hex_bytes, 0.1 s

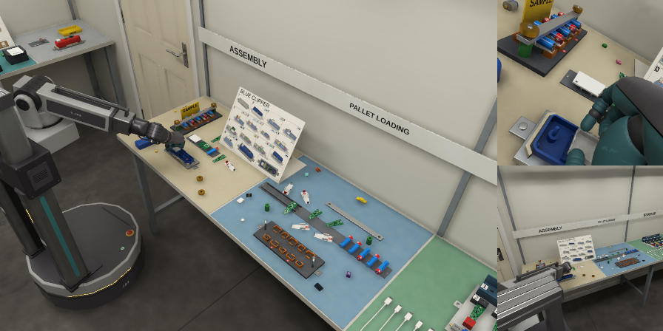R -370 1215 1575, -12 97 21, 73 -5 68, 6, tips 17 28 104, 18 66 105, 7 33 76, -8 29 68, -17 31 61. Base. Camera 2065, -1 65 76, 100 1 0

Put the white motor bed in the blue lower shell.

7F87FE823800800800FFF800800800800800800800800800800800800800800800800800800
